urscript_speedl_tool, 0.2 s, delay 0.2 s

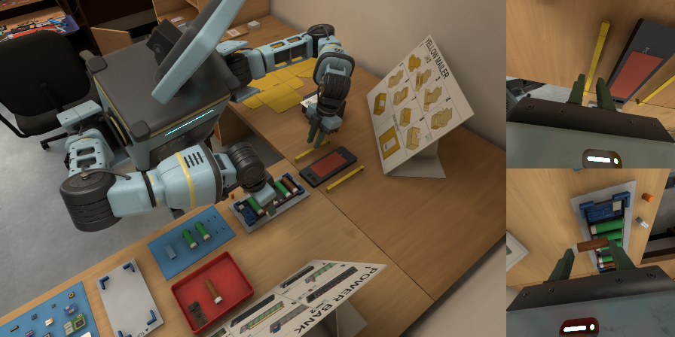R 4 718 478, 20 97 14, -57 0 82, 64. L 176 749 738, -21 97 -13, 57 1 -82, 22. Base. Camera 802, -3 77 64, 100 4 0

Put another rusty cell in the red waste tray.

speedl(in_tool([0.201, -0.102, -0.050, 0.00, 0.00, 0.00]), a=5) # right
rq_move(120) # right
speedl(in_tool([0.000, 0.000, 0.000, 0.00, 0.00, 0.00]), a=5) # left
rq_move(204) # left
set_base([0.000, 0.000, 0.00])
